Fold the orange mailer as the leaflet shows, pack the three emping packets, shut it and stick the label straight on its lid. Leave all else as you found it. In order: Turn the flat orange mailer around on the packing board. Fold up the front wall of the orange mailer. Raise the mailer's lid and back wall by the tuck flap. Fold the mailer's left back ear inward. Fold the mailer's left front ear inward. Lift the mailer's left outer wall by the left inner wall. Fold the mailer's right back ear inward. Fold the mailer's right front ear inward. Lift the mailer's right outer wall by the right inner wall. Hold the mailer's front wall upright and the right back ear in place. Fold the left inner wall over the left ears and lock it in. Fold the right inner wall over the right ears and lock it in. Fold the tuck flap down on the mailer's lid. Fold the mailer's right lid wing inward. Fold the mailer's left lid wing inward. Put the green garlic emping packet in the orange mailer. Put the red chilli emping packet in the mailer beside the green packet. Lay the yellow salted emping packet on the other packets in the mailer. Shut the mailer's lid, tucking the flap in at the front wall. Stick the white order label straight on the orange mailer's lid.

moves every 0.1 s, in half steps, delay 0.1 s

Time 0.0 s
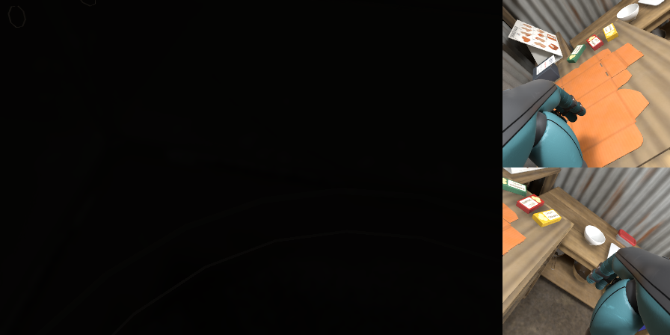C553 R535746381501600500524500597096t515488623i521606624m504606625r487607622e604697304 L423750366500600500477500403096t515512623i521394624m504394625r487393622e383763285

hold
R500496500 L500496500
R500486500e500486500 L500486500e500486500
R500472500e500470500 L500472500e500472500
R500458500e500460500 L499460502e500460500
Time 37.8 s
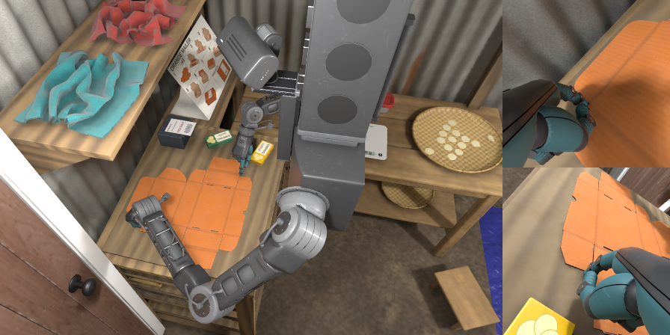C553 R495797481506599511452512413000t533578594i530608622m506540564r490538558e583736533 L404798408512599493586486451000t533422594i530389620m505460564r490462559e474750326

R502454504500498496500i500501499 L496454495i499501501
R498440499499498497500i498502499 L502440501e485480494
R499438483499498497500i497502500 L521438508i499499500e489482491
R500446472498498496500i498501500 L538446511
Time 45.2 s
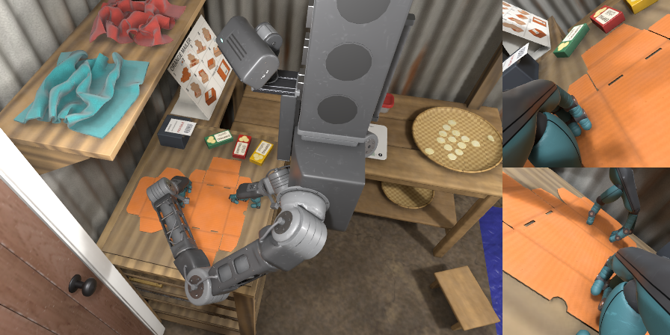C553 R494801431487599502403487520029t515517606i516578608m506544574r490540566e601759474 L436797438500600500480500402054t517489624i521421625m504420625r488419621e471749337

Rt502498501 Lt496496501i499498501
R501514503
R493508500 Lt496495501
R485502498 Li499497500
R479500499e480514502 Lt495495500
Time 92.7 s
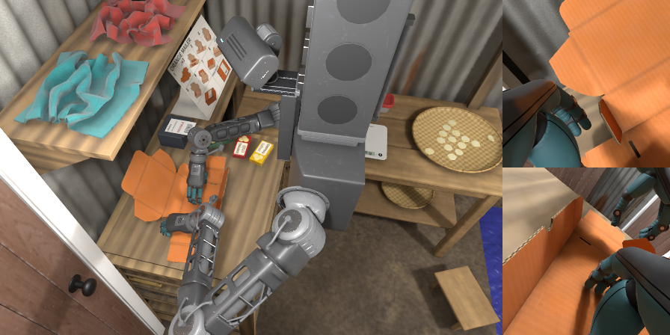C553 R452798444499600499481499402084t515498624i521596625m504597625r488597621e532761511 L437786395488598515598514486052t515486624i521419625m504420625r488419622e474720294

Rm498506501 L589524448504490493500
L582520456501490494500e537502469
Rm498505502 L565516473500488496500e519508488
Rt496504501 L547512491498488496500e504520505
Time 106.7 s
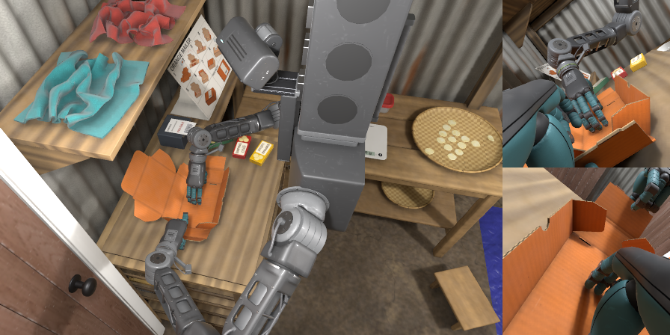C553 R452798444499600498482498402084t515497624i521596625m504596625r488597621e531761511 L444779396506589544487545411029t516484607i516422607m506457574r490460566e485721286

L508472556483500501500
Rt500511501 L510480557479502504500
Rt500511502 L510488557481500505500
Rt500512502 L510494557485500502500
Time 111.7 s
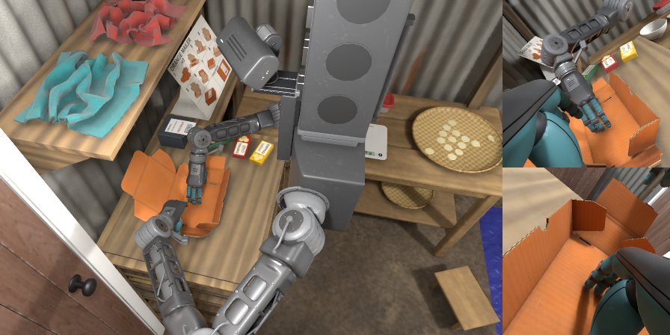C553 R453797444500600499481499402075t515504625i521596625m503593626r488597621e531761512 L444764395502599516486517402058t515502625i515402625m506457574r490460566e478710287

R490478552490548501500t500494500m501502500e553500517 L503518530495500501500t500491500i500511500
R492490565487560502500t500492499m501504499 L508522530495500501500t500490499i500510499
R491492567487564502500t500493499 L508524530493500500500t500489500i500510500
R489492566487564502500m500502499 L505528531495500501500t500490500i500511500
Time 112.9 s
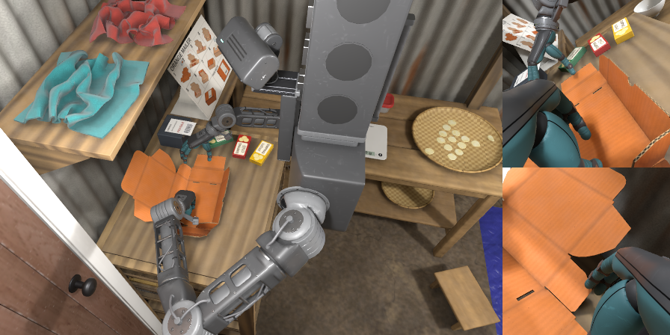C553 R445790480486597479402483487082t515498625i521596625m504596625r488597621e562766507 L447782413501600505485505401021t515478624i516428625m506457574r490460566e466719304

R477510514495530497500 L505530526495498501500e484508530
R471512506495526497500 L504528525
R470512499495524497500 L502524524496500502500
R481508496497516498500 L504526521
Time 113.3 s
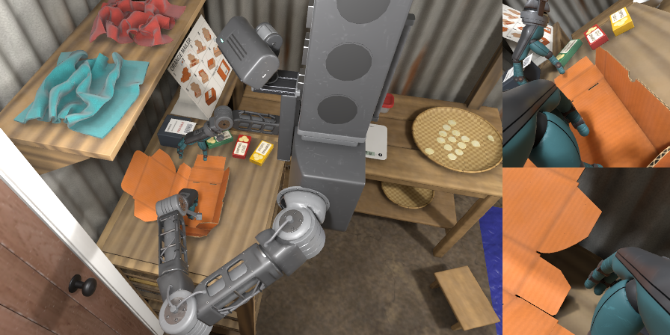C553 R440791483483596478401485507082t515498625i521596625m504596625r488597621e559769501 L448787418501600502486502401023t515480624i515426625m506457574r490460566e463721309

L505524519497500501500
L503530511
L502534504
L498534499
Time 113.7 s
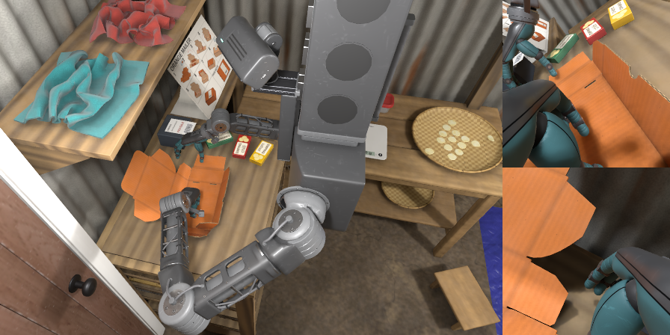C553 R437792482483596478402486515082t515498625i521596625m504596625r488597621e557770497 L448793422500600500486500401023t515480624i515426625m506457574r490460566e462724314

L500528500
L500524500
R500502500 L501526498
L502528497t499499500
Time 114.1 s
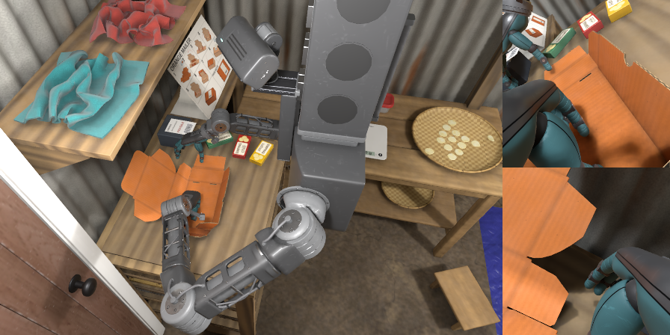C553 R437792482483596478402486514082t515498625i521596625m504596625r488597621e557770497 L448797422500600500486500401024t516481624i515427625m506457574r490460566e462726315

hold
Lt497497501i499498501
Lt498496500i500501500
Lt499491499i501507499m500500498r500500498
Lt499486498i501511498m500500497r500500497
Lt499487498i501510498m500500497r500500497
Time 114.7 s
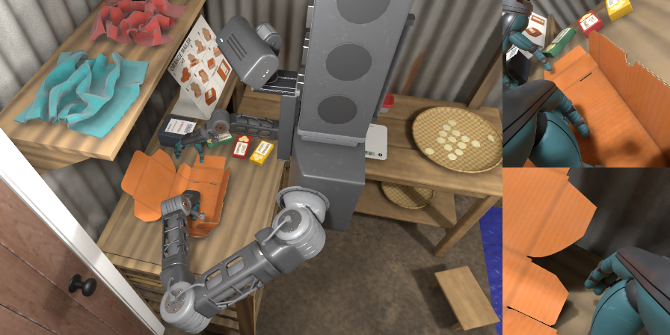C553 R437793482483596478402486514082t515498625i521596625m504596625r488597621e557770497 L448797423500600500486500401025t517482624i516428625m506457574r490460565e462726315

R503498502 Lt499487498m500500497r500500497
Lt498491499i500499500m500500497r500500497
R503500502 Lt498495500i499496501m500500497r500500497
Lt498496500i499494501m500500497r500499497
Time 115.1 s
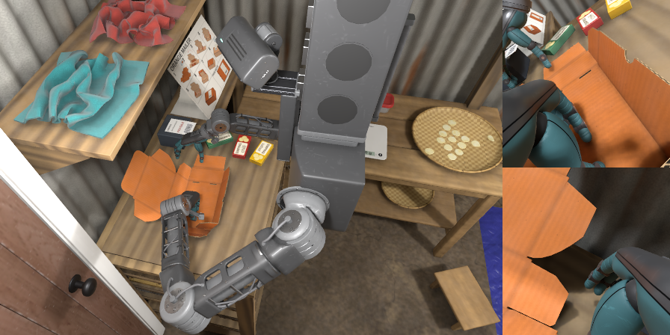C553 R437792482483596478402486514082t515498625i521596625m504596625r488597621e557770497 L447797422500600498486498401017t518479623i517437623m506457569r490460561e462726315

Lt498497501i499494502m500499498r500499499
R504508493 Lt497498501i499493502m500499500r500499501
R506522478 Lt497498501i499493502m500500502r500500502
R509524468501500498500 Lt497498500m500500503r500501503
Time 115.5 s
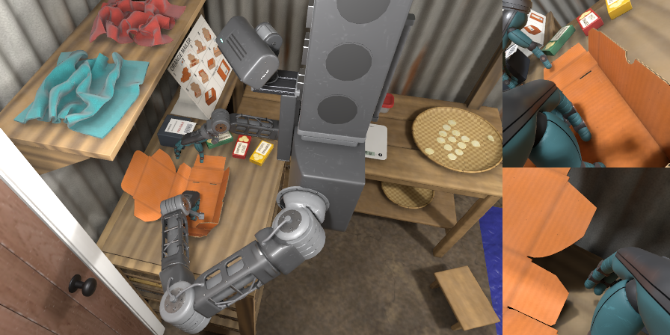C553 R438793481483596478402486514082t515498625i521596625m504596625r488597621e558771496 L447797422500600499486499401020t518480624i516435624m506456567r490459560e462726315

R509514468 Lt497498500m500500503
R520496475503500499500 Lt497499500i499493501m500500503r500500502
R536480482505500499500 Lr500500502
R541470482510502499500 Lm500500502
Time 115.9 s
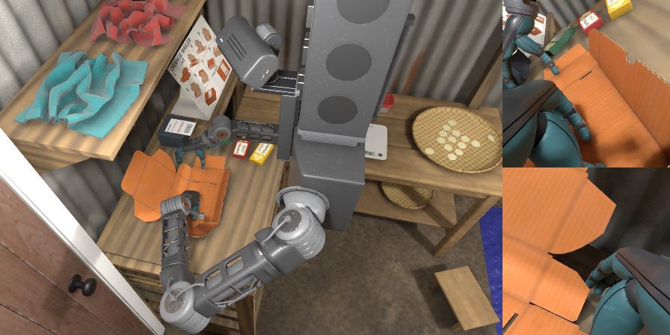C553 R441795475483596479402486514083t515498625i521596625m504596625r488597621e561771493 L447797422500600499486499401020t518480624i516434624m506456571r490459563e462726315

R535468477515502498500
R530474462518502497500 Lr500500501
R525480450521502496500 L507526497
R521488441521502496500i501499501
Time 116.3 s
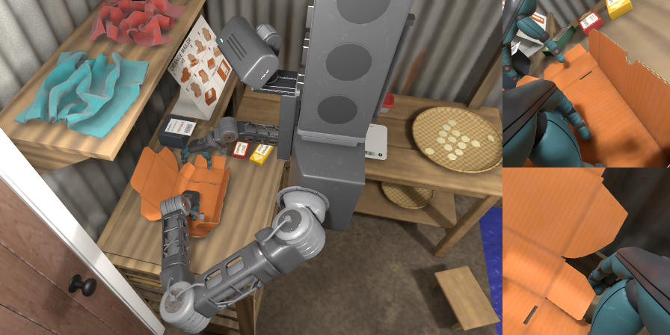C553 R447788470484598491402486514083t515498625i520597625m504596625r488597621e563772488 L447797422500600499486499401021t518481624i516433624m506456572r490460564e462726315

R512494437518502497500
R504502439511502497500e477508484 Lm500500501
R497512442i503496501e475504499
R491520453501498498500i504497501
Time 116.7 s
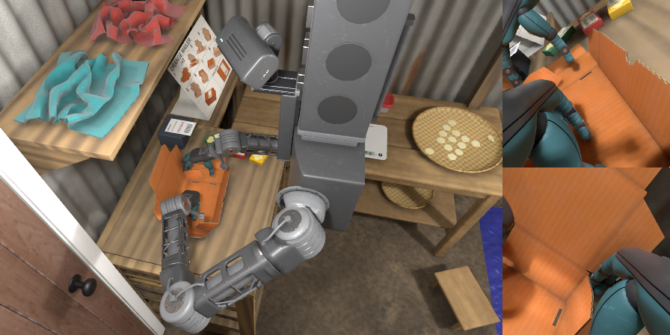C553 R449787459486599502402486516084t515498625i518598625m504595625r488597621e561774484 L447797422500600499486499401021t518481624i516433624m506457572r490459565e462726315

R485522463i504499500e477502496
R480520474e471500513
R482520483e472498520
R497508498
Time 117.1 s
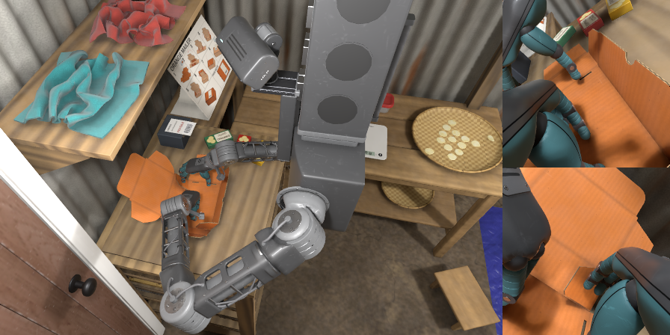C553 R446791451486599502402486515082t515498625i522594626m504596625r488597621e554774485 L447797422500600499486499401021t518481624i516432624m506457573r490459565e462726315

R518486520i501502499
R529474538i500502499
R523476544
R514484550497498501500i499501500
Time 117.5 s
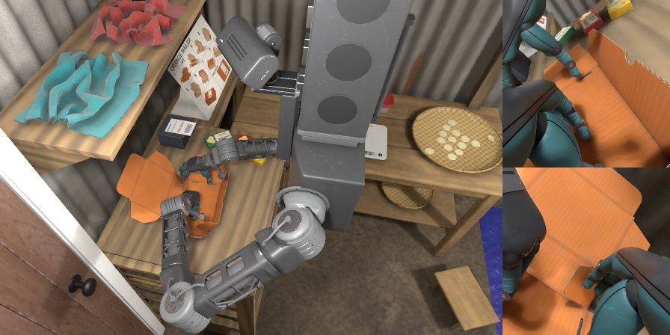C553 R448788455486599502402486515082t515498625i523595625m504596625r488597621e558773490 L447797422500600499486499401021t518481624i516432624m506457573r490459565e462726315

R505488561493498500500
R497494568486498501500i499500500
R489498566480498502500
R512506558483500501500
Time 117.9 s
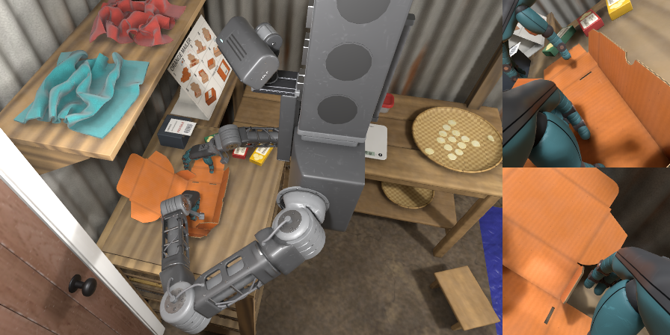C553 R448786468485599494402486514083t515498625i521596625m504596625r488597621e561770498 L447797422500600499486499401021t518481624i516432624m506457573r490459565e462726315

R558514544489504498500
R592520529496506495500
R594522521497508493500
R579520512499510495500
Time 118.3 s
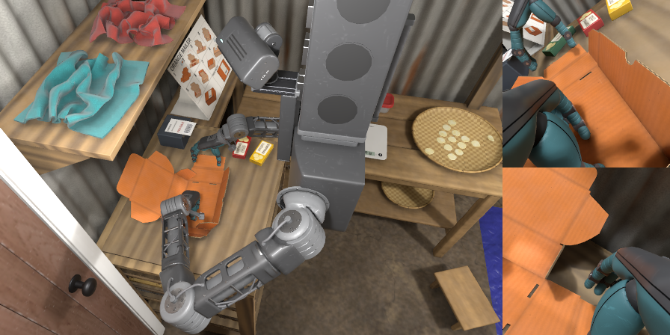C553 R461789476487598487402489518083t515498625i521596625m504596625r488597621e579764502 L447797422500600499486499401021t518481624i516432624m506457573r490459565e462726315

R564518498499510497500
R550516486500514496500
R539518477501516494500
R518514469502514497500
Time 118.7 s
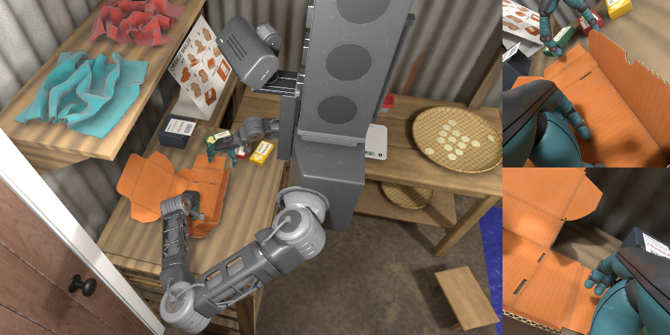C553 R473793475488599488404492527083t515498625i521596625m504596625r488597621e591761495 L447797422500600499486499401021t518481624i516432624m506457573r490459565e462726315

R494508466
R473496479500512500500
R459482503498530499500
R454478515501542498500e431540440
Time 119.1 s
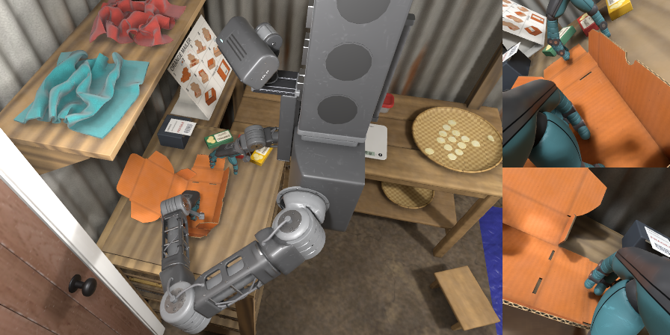C553 R471793470488599489407493536083t515498625i521596625m504596625r488597621e585767485 L447797422500600499486499401021t517481624i516432624m506457573r490459565e462726315

R454482510505544496500e420536462
R459490499508544491500e410530484
R462492489507544488500e397524492
R469494477505542484500t502500500e393518492
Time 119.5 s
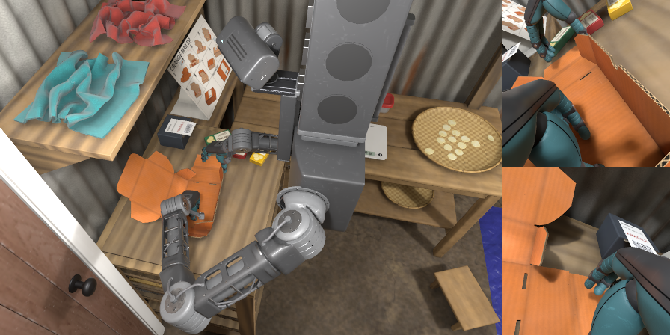C553 R461790471490599496423495564083t513498624i521596625m504596625r488597621e566774480 L447797422500600499486499401021t517481624i516432624m506457573r490459565e462726315

R477498465504540481500t503500500e399512470
R486500457500536484500e423506450
R496504449494526487500
R507512449490516489500
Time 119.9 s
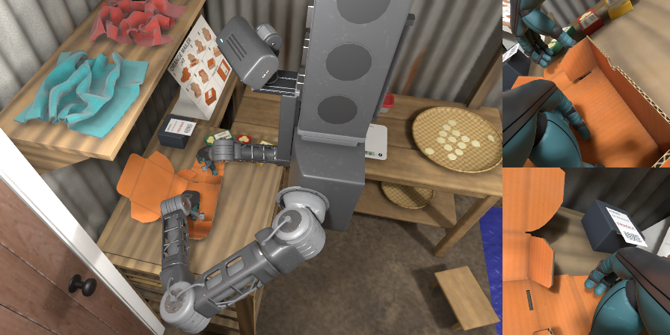C553 R457789464500600499443501582082t514499625i521596625m504596625r488597621e551775471 L447797422500600499486499401022t518481624i516432624m506457573r490459565e462726315

R514516453491508492500t502498499
R518518462493500496500
R518518469495494497500
hold
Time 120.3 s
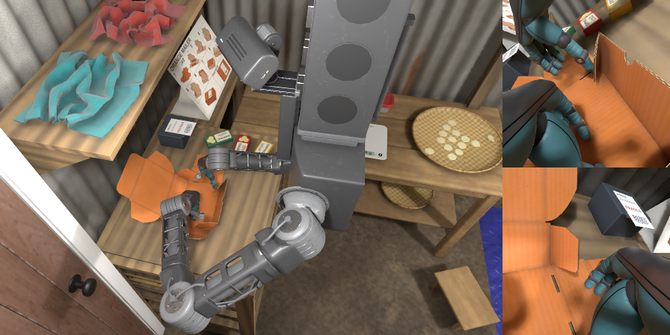C553 R459791455504600493447508585082t516499624i521596625m504596625r488597621e551775466 L447797422500600499486499401021t518481624i516432624m506457573r490459565e462726315

R499496506500502500500t500498500
R489482538507502504500
R484472570514492508500t499499500
R493474586513480513500
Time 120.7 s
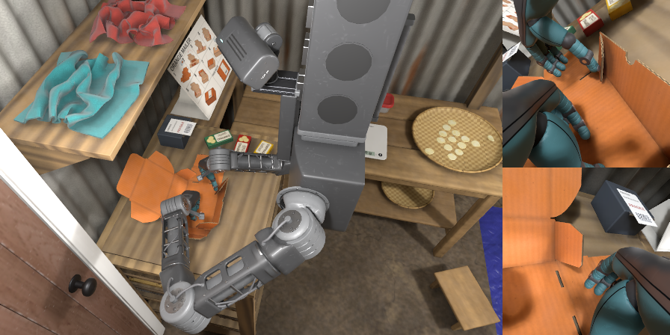C553 R459791456504600493446507584084t517497624i521596625m504596625r488597621e551775467 L447797422500600499486499401021t518480624i516432624m506457573r490459565e462726315

R510482585507470516500t498501500
R523480583502472513500e565492567
R521466589500484507500
R511456595
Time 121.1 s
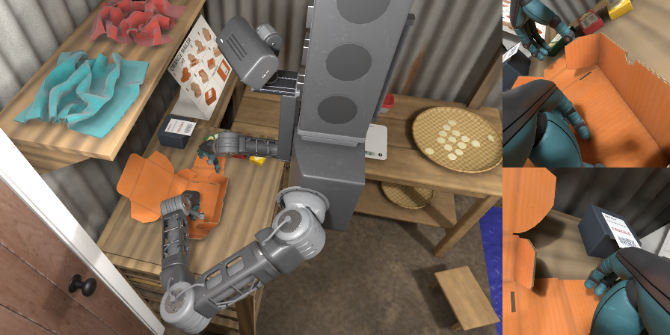C553 R459786474495600499432497574083t515497624i521596625m504596625r488597621e560774481 L447797422500600499486499401022t517481624i516432624m506457573r490459565e462726315

R501452603
R497462584
R499482544
R504498509
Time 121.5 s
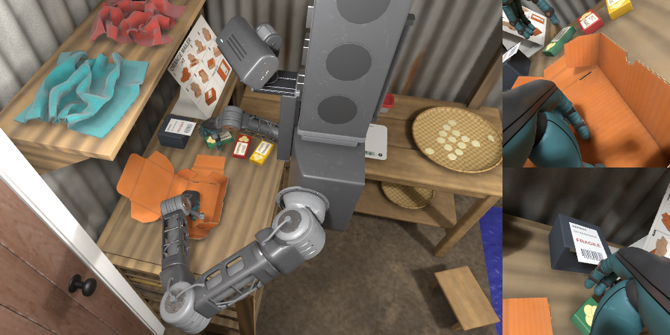C553 R460777495493600499431496572083t515497624i521596625m504596625r488597621e560773489 L447797422500600499486499401022t517481624i516432624m506457573r490459565e462726315

hold
hold
hold
hold
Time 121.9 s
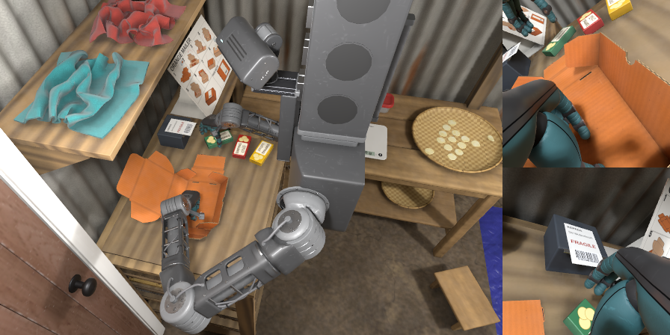C553 R460777495494600499431496572083t515497624i521596625m504596625r488597621e560773489 L447797422500600499486499401022t517481624i516432624m506457573r490459565e462726315

hold
R503502499
hold
R502502501
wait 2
Rt500499501i499502501m500494500r500498500
Rt500496500i497505500m500474492r500482498
Rt500493499i495507499m501454471r501454481
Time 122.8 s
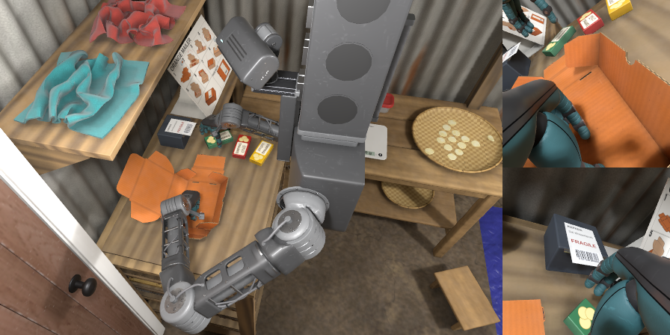C553 R460777495494600499431496572083t515496624i521598626m504591625r488595621e560773489 L447797422500600499486499401022t517481624i516432624m506457573r490459565e462726315

Rt500492499i495507498m502459455r502449457
Rm501478461r502468451
Rr502490470
hold
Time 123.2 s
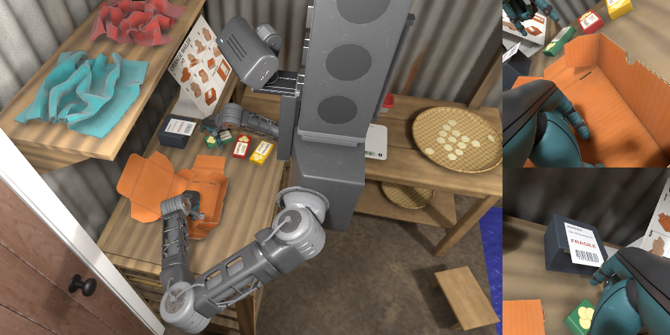C553 R460777495494600499431496572072t515488623i515605624m506544576r490540571e560773489 L447797422500600499486499401022t517481624i516432624m506457573r490459565e462726315

Rm501500498r500500495
hold
hold
hold
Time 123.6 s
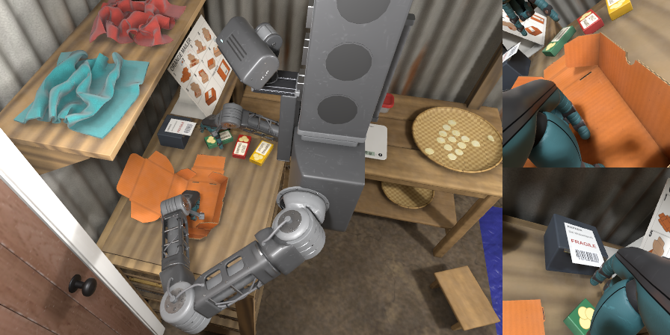C553 R460777495494600499431496572072t515488623i515605624m507544575r490540566e560773489 L447797422500600499486499401022t517481624i516432624m506457573r490459565e462726315

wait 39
R502506497500480500500t500508502i500492502
R500514496501460503500t501516501i500482498
R500518496501446503500t500515499i500484497e548476552
R500520493501438503500t500511495i500487489e547470563
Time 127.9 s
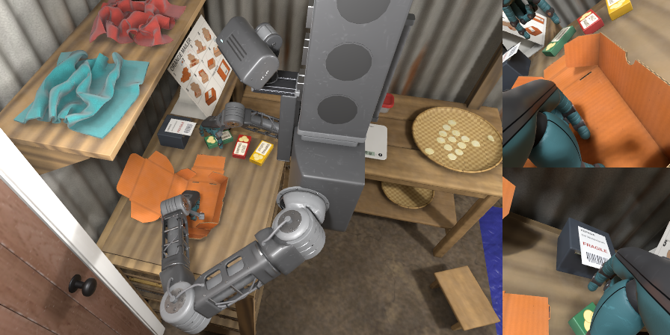C553 R460779494493600498419495558053t515500625i515591624m507544575r490540566e563772492 L447797422500600499486499401021t517481624i516432624m506457573r490459565e462726315

R500520493502436504500t500509489i501490485
R500520493500436504500t501511485i500496493
R500520493500434504500t500505491i501497494
R500520493500434504500t500503495i500500499
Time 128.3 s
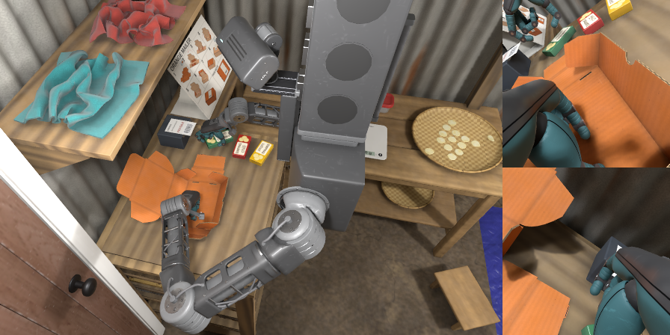C553 R459783492492600495401492509032t516514610i516580611m507544574r490540566e573762509 L447797422500600499486499401022t517481624i516432624m506457573r490459565e462726315

R501520494500436504500t499504500i500495498m500500499r500500499
R499518495500436504500t500502497i500499498m499500500r501500500
R499520495501434503500t500504500i501496498m500500499r500500499
R499520495501434503500t501510496i501491496m500500497r500500497
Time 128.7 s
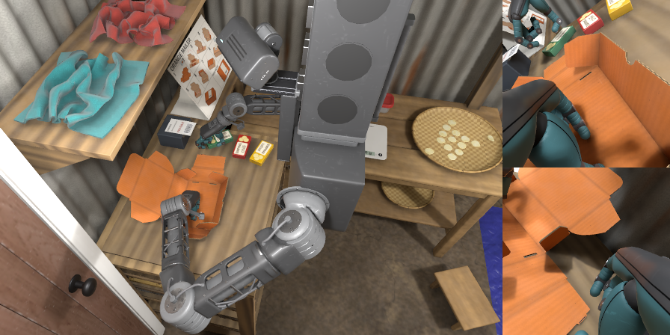C553 R459787490492599493406490468028t516517608i516576608m506544574r490540566e573755520 L447797422500600499486499401022t517481624i516432624m506457573r490459565e462726315

R500520493500434504500t501499499i500502500m500500501r499500500e463472539
R500520493500436504500t500496499m500500501r500500501e458486524
R500520493501436503500m500500502r500500502e451496515
R499520495501436503500
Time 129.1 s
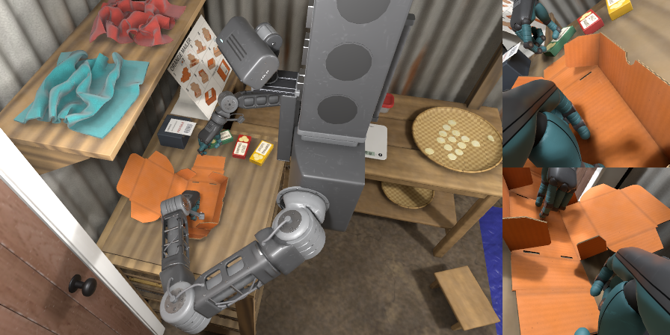C553 R458791489494599490431488428028t516518607i516577607m506544574r490540565e565748529 L447797422500600499486499401022t517481624i516432624m506457573r490459565e462726315

R499518495501442503500t500499500
R500518493501452503500
R501530494502470501500
R502542497503488499500
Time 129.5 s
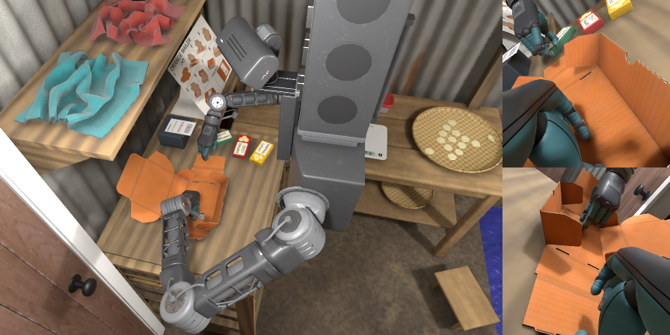C553 R458797487496599489465488407029t516516607i516578607m506544574r490540566e553750530 L447797422500600499486499401022t517481624i516432624m506457573r490459565e462726315

R503540499504498498500
R501530498503502499500
R501518498
hold
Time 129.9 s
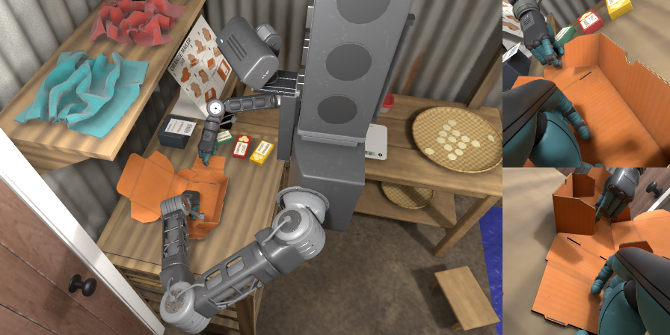C553 R458802487496599490466490407029t516516607i516578607m506544574r490540566e552751528 L447797422500600499486499401022t517481624i516432624m506457573r490459565e462726315

R504508500
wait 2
R502510497501500498500
R500512493504500498500
R499512486t499499500
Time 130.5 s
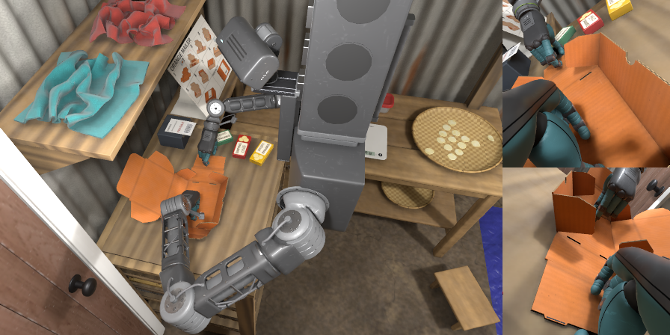C553 R457802487497600492466492406030t517516607i516578607m506544574r490540566e552751528 L447797423500600499486499401022t517481624i516432624m506457573r490459565e462726315

R501512482
R502508485489500503500t498500500
R503504490477500507500
R505500496472500509500
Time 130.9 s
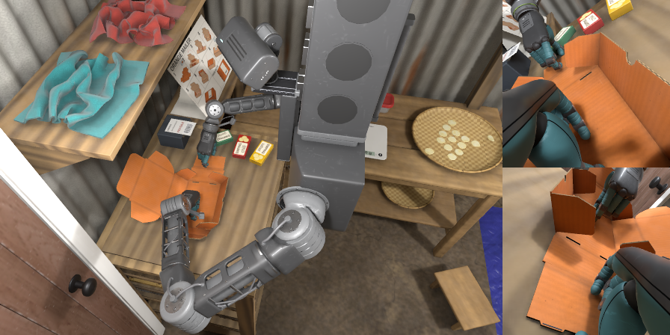C553 R457802485495599490466489407031t516515607i516578607m506544574r490540566e553752527 L447797423500600499486499401022t517481624i516432624m506457573r490459565e462726315

R505496496471500510500t499501500
R502494497471498510500
R504490498471498510500
R504488498471500510500t500503499
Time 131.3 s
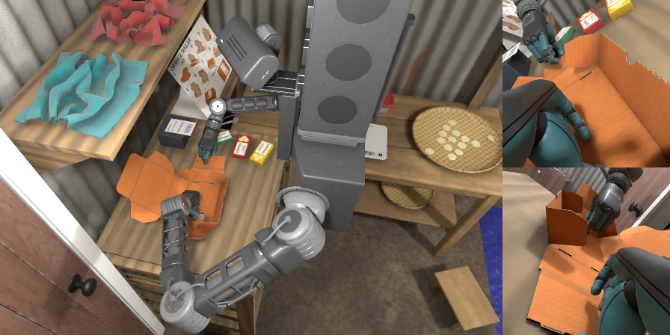C553 R457800485489595471468469411032t515514608i516578607m506544574r490540566e556754525 L447797423500600499486499401022t517481624i516432624m506457573r490459565e462726315

R504484498471500510500
R502482497471500510500
R503484495472500509500t501504498
R502492492481500505500
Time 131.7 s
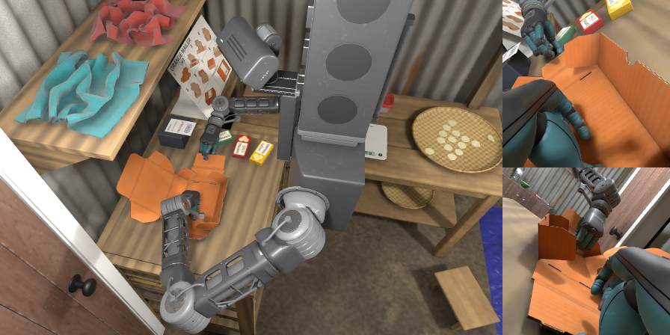C553 R457796485482586453471449419031t515514607i516578607m506544574r490540566e557757521 L447797423500600499486499401022t517481624i516432624m506457573r490459565e462726315

R501498491492500502500
Rt501503499
hold
R502502489496500500500
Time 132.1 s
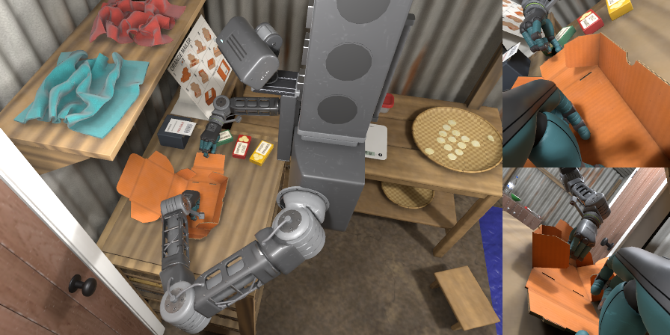C553 R457795485481583448472445422029t516516607i516578607m506544574r490540566e557758521 L447797423500600499486499401022t517482624i516432624m506457573r490459565e462726315

R502494489486500503500
R503486490479500508500
R503482490476500509500
R503480488480500507500t501501500
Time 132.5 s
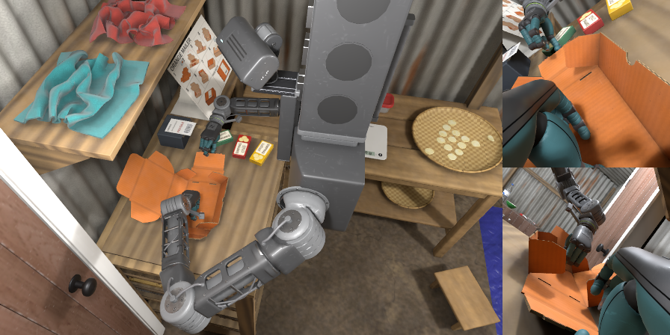C553 R457792485478577441474437427028t516517606i516578607m506544574r490540566e557760518 L447797423500600499486499401022t517481624i516432624m506457573r490459565e462726315

R501480487485500505500
R500480484490500501500t501500500
R501482479
R502484478t500499500
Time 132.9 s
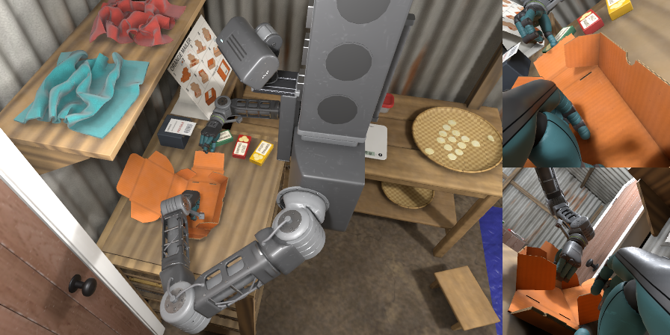C553 R457787483476571434476430433028t516518606i516578607m506544574r490540566e557761517 L447797423500600499486499401022t517481624i516432624m506457573r490459565e462726315

R500486477500500500500
R501492479505502499500
R500508496520502493500t501499500
R503526514534500485500t500498501
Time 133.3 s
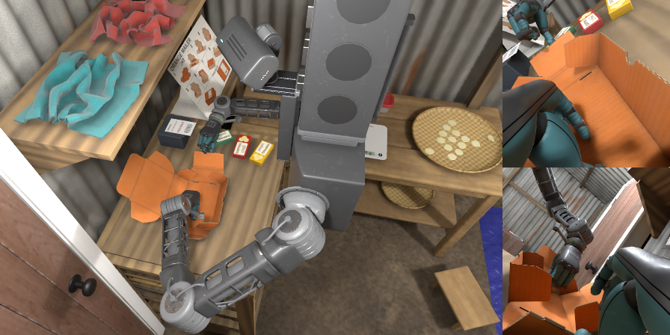C553 R456785480476574437475433431029t516517606i516578607m506544574r490540566e558759518 L447797423500600499486499401022t517481624i516432624m506457573r490459565e462726315

R505542524543500482500
R504550528548500482500
R503554523545500483500t499500500
R502550513539502486500
